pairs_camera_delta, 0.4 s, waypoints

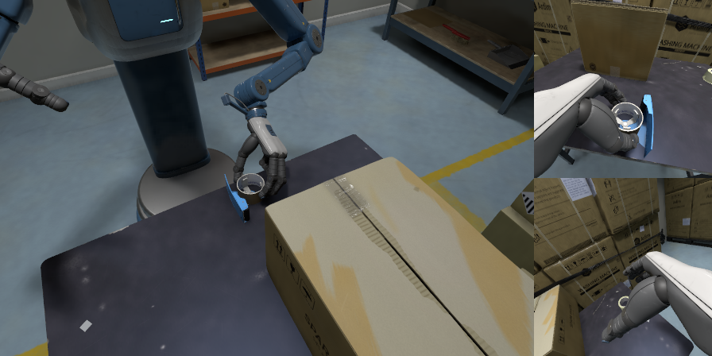R -385 -72 497, 74 64 19, -41 65 -64, 136, tips 21 -15 175, 30 148 177, 6 149 178, -18 150 173, -40 147 146. L -44 19 969, -35 91 22, -80 -42 43, 79, tips 24 -16 177, 34 -116 178, 9 -116 178, -15 -61 79, -32 -60 72. Camera 1521, -1 -67 -74

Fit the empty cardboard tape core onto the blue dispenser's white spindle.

R: position x=+0 y=+0 z=+0 | L: position x=+0 y=+0 z=+0 grip=+16 thumb thumb_x=-3 thumb_y=+7 thumb_z=+0 index index_x=-1 index_y=-7 index_z=+0 middle middle_x=+0 middle_y=-9 middle_z=+0 ring ring_x=+1 ring_y=+5 ring_z=+8 little little_x=+1 little_y=+4 little_z=+9
